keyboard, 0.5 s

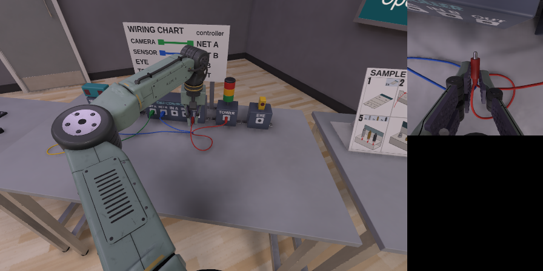R -43 431 598, -6 99 12, 100 6 2, 11. Base. Camera 505, 0 65 76, 100 0 0

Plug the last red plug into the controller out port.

> d4 f11 w17 k5 e7 j1 x11
